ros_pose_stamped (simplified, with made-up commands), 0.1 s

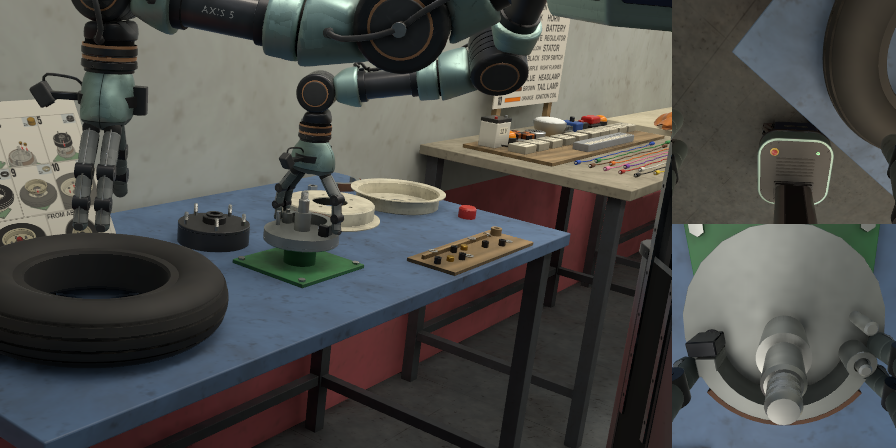R 397 -505 90, -1 -1 -100, 78 -62 0, 110, tips 0 -65 146, 12 63 147, -12 62 147. L 639 92 256, 0 0 -100, 0 -100 0, 126, tips 0 75 145, 12 -74 147, -12 -74 147. Base. Camera 426 1082 528, -5 -96 -27, -100 3 9
right_pose: {position: {x: 0.3970, y: -0.5052, z: 0.0898}, orientation: {x: 0.900, y: 0.435, z: -0.006, w: 0.001}}
right_gripper: {position: 0.1103}
right_thumb: {thumb_x: 0.0000, thumb_y: -0.0651, thumb_z: 0.1457}
right_index: {index_x: 0.0115, index_y: 0.0628, index_z: 0.1470}
right_middle: {middle_x: -0.0115, middle_y: 0.0618, middle_z: 0.1472}
left_pose: {position: {x: 0.6386, y: 0.0916, z: 0.2561}, orientation: {x: -1.000, y: 0.000, z: 0.001, w: 0.001}}
left_gripper: {position: 0.1261}
left_thumb: {thumb_x: 0.0000, thumb_y: 0.0751, thumb_z: 0.1454}
left_index: {index_x: 0.0115, index_y: -0.0741, index_z: 0.1465}
left_middle: {middle_x: -0.0115, middle_y: -0.0741, middle_z: 0.1465}
base: {forward: 0.0000, left: 0.0000, turn_left: 0.000}

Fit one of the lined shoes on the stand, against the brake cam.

right_pose: {position: {x: 0.3970, y: -0.5052, z: 0.1014}, orientation: {x: 0.900, y: 0.435, z: -0.006, w: 0.001}}
right_gripper: {position: 0.1223}
right_thumb: {thumb_x: 0.0000, thumb_y: -0.0706, thumb_z: 0.1456}
right_index: {index_x: 0.0115, index_y: 0.0693, index_z: 0.1470}
right_middle: {middle_x: -0.0115, middle_y: 0.0679, middle_z: 0.1472}
left_pose: {position: {x: 0.6384, y: 0.0915, z: 0.2561}, orientation: {x: -1.000, y: 0.000, z: 0.002, w: 0.000}}
base: {forward: 0.0000, left: 0.0001, turn_left: 0.000}
